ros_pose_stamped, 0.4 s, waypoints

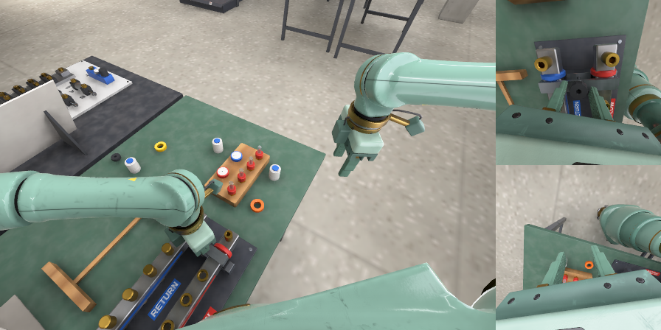R 371 -302 221, 1 0 -100, -97 26 -1, 48. L 308 56 102, 0 0 -100, -88 -47 0, 42. Base. Camera 106 -17 629, 59 -14 -79, -23 -97 0
right_pose: {position: {x: 0.3710, y: -0.3022, z: 0.2210}, orientation: {x: -0.608, y: 0.794, z: -0.002, w: 0.005}}
right_gripper: {position: 0.0479}
left_pose: {position: {x: 0.3080, y: 0.0558, z: 0.1015}, orientation: {x: -0.856, y: 0.516, z: -0.001, w: 0.001}}
left_gripper: {position: 0.0415}
base: {forward: 0.0000, left: 0.0000, turn_left: 0.000}

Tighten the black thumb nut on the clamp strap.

right_pose: {position: {x: 0.3711, y: -0.3021, z: 0.2208}, orientation: {x: -0.608, y: 0.794, z: -0.002, w: 0.005}}
left_pose: {position: {x: 0.3089, y: 0.0553, z: 0.1015}, orientation: {x: -0.994, y: 0.105, z: -0.001, w: 0.001}}
